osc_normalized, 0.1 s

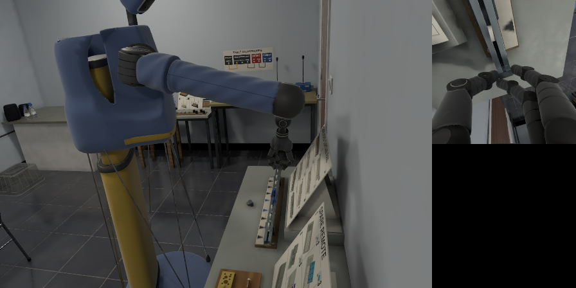R 671 -10 63, -3 18 -98, -76 64 14, 7, tips 0 -21 175, 15 22 179, -15 -5 172. Base. Camera 271 -1457 798, 5 93 -37, 99 -10 -10

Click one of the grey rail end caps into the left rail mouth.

[-0.002, -0.004, -0.002, 0.000, 0.000, 0.000, 1.00, 0.000, 0.000, 0.000, 0.000, 0.000, 0.000, 0.000, 0.000, 0.000, 0.000, 0.000, 0.000]
